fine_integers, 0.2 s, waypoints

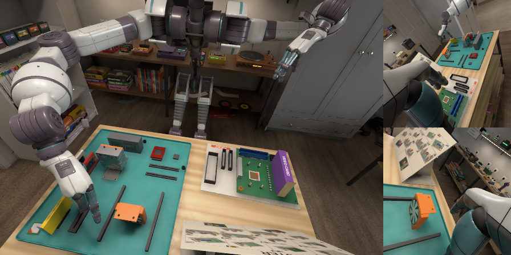R 892 -190 150, 5 0 -100, 65 76 4, 85, tips 21 -14 151, 21 129 153, 9 55 93. L 331 429 385, 0 0 -100, -77 64 -1, 119, tips 21 12 152, 34 -127 155, 9 -129 155. Base. Camera 1102 121 694, -74 -7 -67, -15 99 7
89248,-19021,14973,10803,28993,316,8507,2091,-1355,15143,2120,12921,15267,867,5463,9265,33057,42897,38521,-13283,28456,-85,11900,2101,1208,15235,3382,-12668,15473,858,-12854,15461,0,0,0

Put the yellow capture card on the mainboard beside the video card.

89649,-21476,14974,12991,27931,494,8515,2097,-1367,15140,2123,12926,15265,869,5465,9277,33067,42896,38584,-13093,28553,-92,11900,2195,1245,15281,3389,-12834,15475,855,-12913,15459,-46,51,7
